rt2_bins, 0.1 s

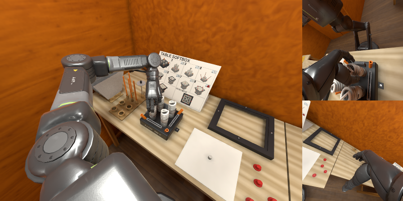R 392 -256 1212, 0 0 -100, 100 0 0, 96, tips 15 -12 123, 21 106 124, 4 106 125, -13 107 122, -28 104 102. L 354 380 949, 3 -3 -100, 70 71 0, 49, tips 15 -15 124, 23 -78 125, 6 -79 125, -10 -39 62, -22 -40 57. Base. Head 46 42. Camera 66 61 1398, 49 53 -69, 72 -69 -2

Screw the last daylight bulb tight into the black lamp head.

0 128 128 128 128 128 128 0 128 128 128 128 128 128 128 128 128 128 128 128 128 128 128 127 127 128 128 129 171 126 128 128 128 128 128 128 128 128 128 128 128 128 128 128 128 128 128 128 128 128
